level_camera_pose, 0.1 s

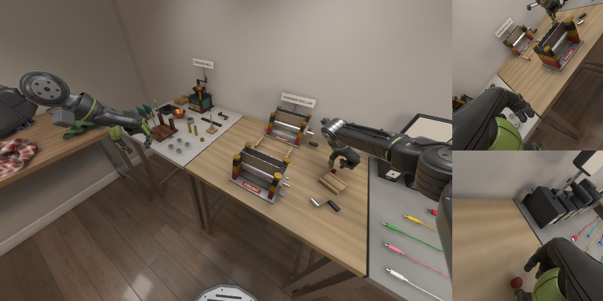R 483 508 458, 0 100 0, 100 0 -7, 17, tips 15 24 124, 15 70 125, 6 43 74, -10 40 66, -21 39 60. L -273 316 367, 0 100 0, -82 0 -58, 36, tips 15 -21 125, 24 -72 125, 6 -73 126, -10 -41 66, -21 -39 60. Base. Camera 548, 0 67 74, 100 0 0
R621627365500600500600500493017t500500500i500500500m500500500r500500500l500500500 L432579342500600500418500442036t500500500i500500500m500500500r500500500l500500500 B500500500

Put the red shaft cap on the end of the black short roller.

R621631365500600500600500493013t500505500i500496500l500500501 L432579342500600500418500442037m499500500
